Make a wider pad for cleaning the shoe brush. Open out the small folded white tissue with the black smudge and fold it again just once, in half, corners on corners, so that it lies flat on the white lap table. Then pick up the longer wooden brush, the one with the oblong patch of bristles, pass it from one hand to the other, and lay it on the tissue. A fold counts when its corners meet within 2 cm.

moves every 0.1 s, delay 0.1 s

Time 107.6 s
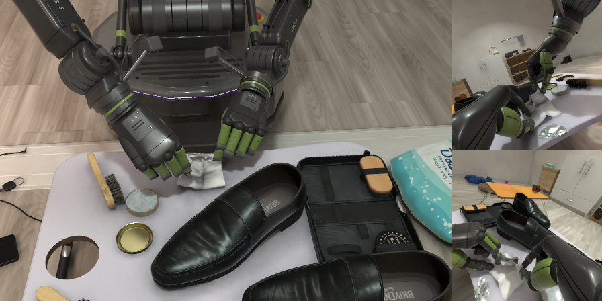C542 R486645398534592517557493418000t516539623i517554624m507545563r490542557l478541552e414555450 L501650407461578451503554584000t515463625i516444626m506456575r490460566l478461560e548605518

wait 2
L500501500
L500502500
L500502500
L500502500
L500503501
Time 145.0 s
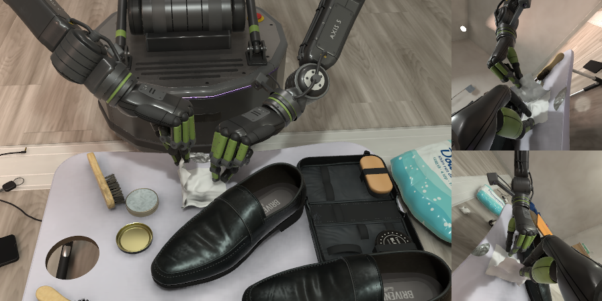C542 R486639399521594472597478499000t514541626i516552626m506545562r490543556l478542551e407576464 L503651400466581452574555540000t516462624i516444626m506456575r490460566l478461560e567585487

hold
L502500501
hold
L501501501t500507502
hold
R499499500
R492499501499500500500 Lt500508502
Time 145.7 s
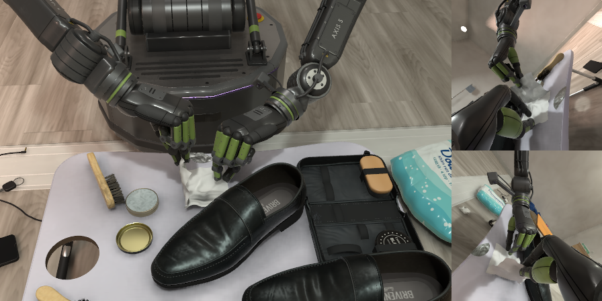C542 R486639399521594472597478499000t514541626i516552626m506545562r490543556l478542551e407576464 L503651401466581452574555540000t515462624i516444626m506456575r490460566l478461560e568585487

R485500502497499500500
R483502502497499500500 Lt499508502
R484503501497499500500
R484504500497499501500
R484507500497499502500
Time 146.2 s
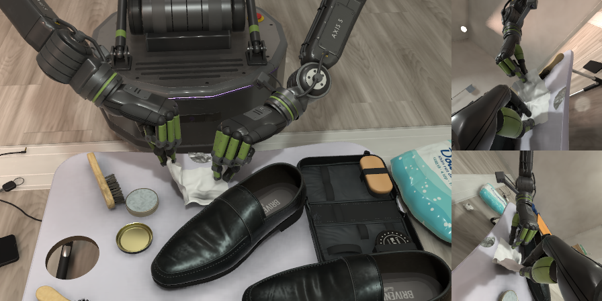C542 R478640399521592468598478501000t514541626i516552626m506545562r490543556l478542551e401577467 L503651401466581452574555539000t515462625i516444626m506456575r490460566l478461560e568585487

R486509500497499502500
R487511499497499501500
R488512499497500501500 Lt500508501
R489513500497500502500
R491512501497500502500
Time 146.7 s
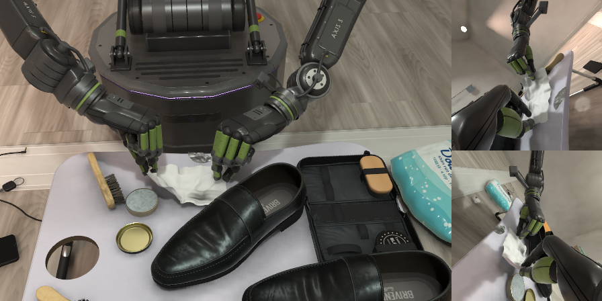C542 R471646399519591464598481503000t514541626i516552626m506545562r490543556l478542551e399579469 L503651401466581452574555540000t515462624i516444626m506456575r490460566l478461560e568585487

R492512501497501501500
R495507500 Lt500508502
R498502500
hold
hold
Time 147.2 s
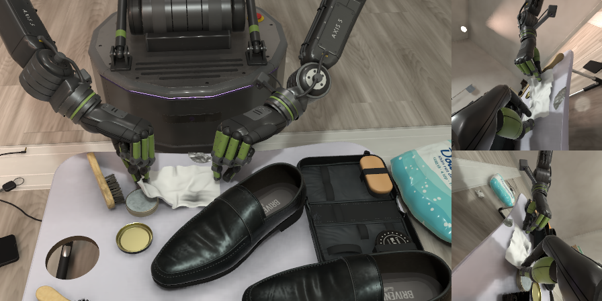C542 R468650399517590460598482503000t514541626i516552626m506545562r490543556l478542551e399581471 L503651401466581452574555540000t515463624i516444626m506456575r490460566l478461560e567585487

L501501500500500499500
R499501500500500501500 L495496499502500495500
R498504500 L489492497505500491500
R498505501500500501500 L485495496505500491500
R498504501500500501500 L485499496504500492500t500499500
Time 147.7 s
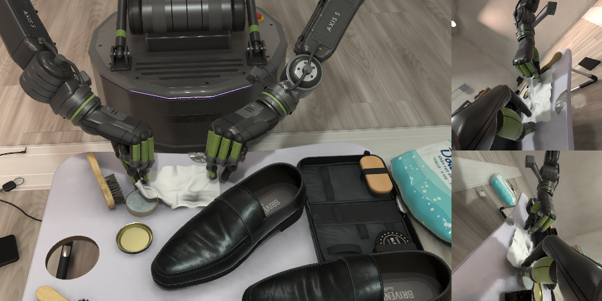C542 R467652399516590460599484503000t514541626i516552626m506545562r490543556l478542551e400581471 L500649400473586456578546542004t515469626i516444626m506456575r490460566l478461560e569581484

R499502501 L490500498t500494499
Lt501493499
hold
L499498500500500500500
hold
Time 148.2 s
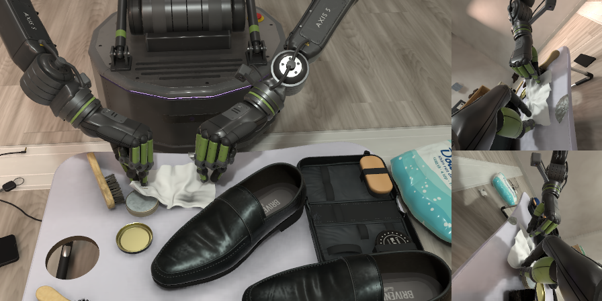C542 R467653399516590460599484503000t514541626i516552626m506545562r490543556l478542551e400581472 L497650399478588458581541543000t515463625i516444626m506456575r490460566l478461560e567577479

hold
hold
L500500500
L500501500
L500502501
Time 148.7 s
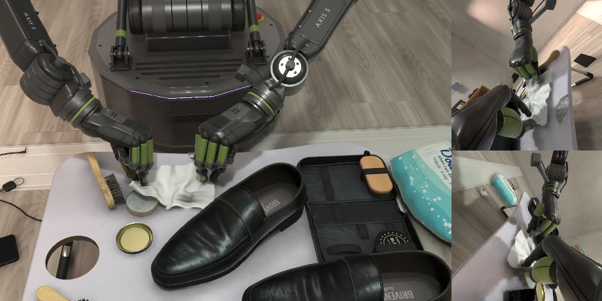C542 R467653399516590460599484503000t514541626i516552626m506545562r490543556l478542551e400581472 L497650399478588459581541543000t515463625i516444626m506456575r490460566l478461560e566578479

L500502501
L500503500
R500499500 L500504500t500501500
L500498501
hold
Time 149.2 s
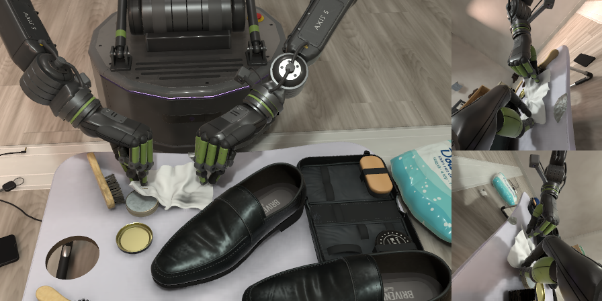C542 R467653399516590460599484503000t514541626i516552626m506545562r490543556l478542551e400581472 L497651399478588459581541543000t515461624i516444626m506456575r490460566l478461560e566578479

hold
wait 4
L501500500
L501501500
L502501500
L503501501
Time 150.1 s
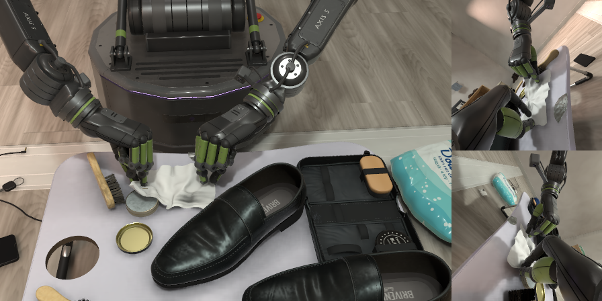C542 R467653399516590460599484503000t514541626i516552626m506545562r490543556l478542551e400581472 L497651399478588458581541543000t515462624i516444626m506456575r490460566l478461560e566578479

L505501501
L506501501
L507501501t499504501
L507501501t499505501
L507500501
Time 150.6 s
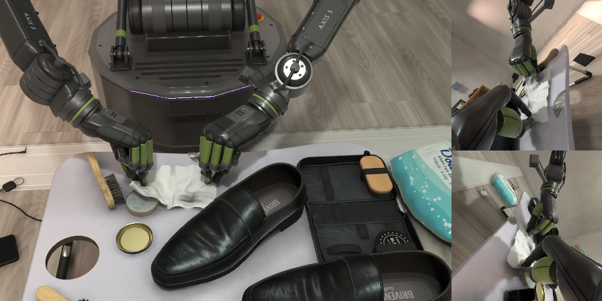C542 R467653399516590460599484503000t514541626i516552626m506545562r490543556l478542551e400581472 L499651399477588458580541543000t515459624i516444626m506456575r490460566l478461560e567578480

L506500501t500506502
L504501500t500507502
L502501500
Lt499507502
Lt499508502
hold
Lt499509502
hold
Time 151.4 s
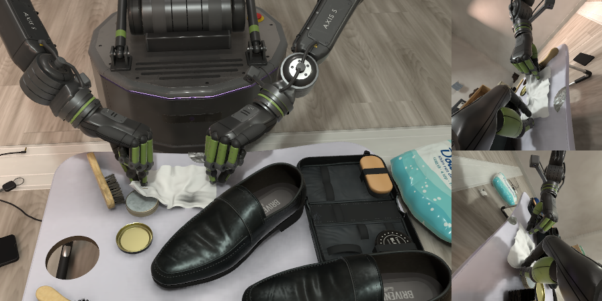C542 R467653399516590460599484503000t514541626i516552626m506545562r490543556l478542551e400581472 L501651399477588458580541543000t515462624i516444626m506456575r490460566l478461560e568578480

hold
Lt499510502
hold
hold
Lt500510502
hold
hold
Lt500510502
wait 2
L500497501501499499500
L496491500501499498500
L489491498501500498500
L483494497t500497499
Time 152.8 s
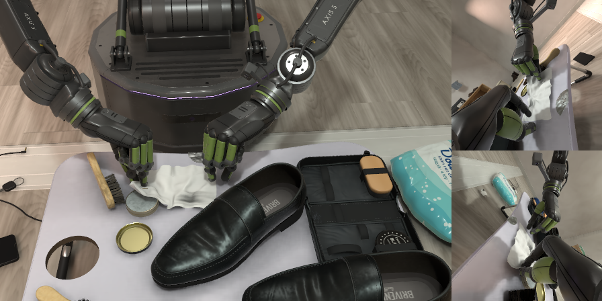C542 R467653399516590460599484503000t514541626i516552626m506545562r490543556l478542551e400581472 L499649399479589459581539544006t515471626i516444626m506456575r490460566l478461560e569575478

L484499498501500499500t500493499
L489502499501500498500t500492499
L494502499500500499500t500495499
hold
hold
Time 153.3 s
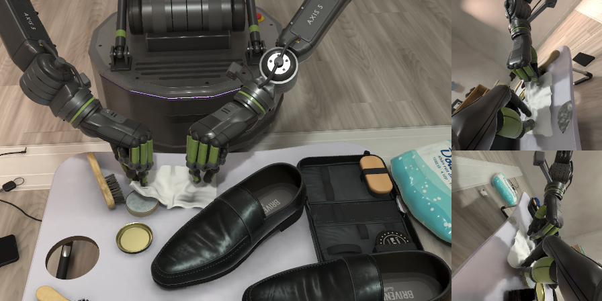C542 R467653399516590460599484503000t514541626i516552626m506545562r490543556l478542551e400581472 L494650398481590460582537544000t515463625i516444626m506456575r490460566l478461560e565575475

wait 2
L499500501
L498501501
L498501501
L499502501
L500502500
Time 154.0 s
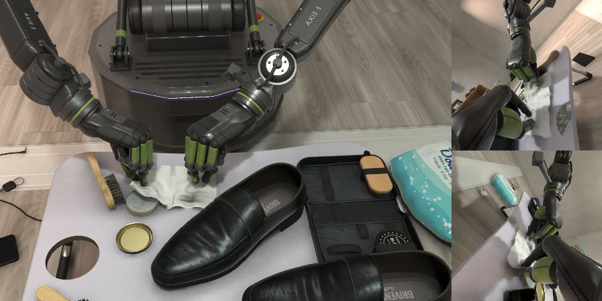C542 R467653399516590460599484503000t514541626i516552626m506545562r490543556l478542551e400581472 L493650398481590460582537544000t515463624i516444626m506456575r490460566l478461560e564575475

L501502500
L501503500
L500504501
L500498500
Lt501503501
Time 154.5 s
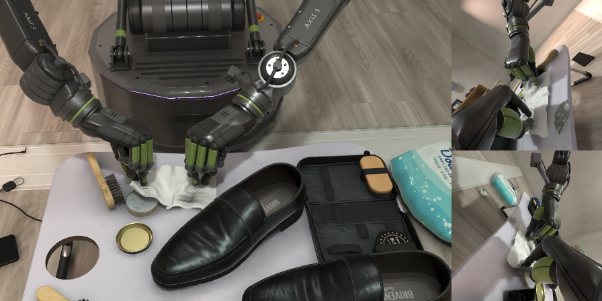C542 R467653399516590460599484504000t514541626i516552626m506545562r490543556l478542551e400581472 L493651398481590460581537544000t514461624i516444626m506456575r490460566l478461560e563576476

hold
L500499501
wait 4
Lt501501500
hold
L500500500499501500500
L500501500t501501501
